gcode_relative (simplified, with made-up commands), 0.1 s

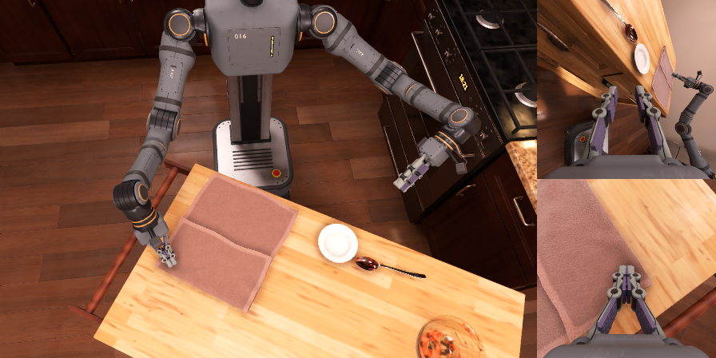R 732 -288 939, 51 25 -82, 43 -90 0, 0. L 599 389 1016, 47 -67 -57, 3 -64 77, 30. Camera 1002 -78 1948, -44 8 -90, 11 99 3

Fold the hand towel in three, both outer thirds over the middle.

T1 G91 G1 X12.0 Y0.4 Z0.5 A0.1 B-0.2 C0.5 S0.3
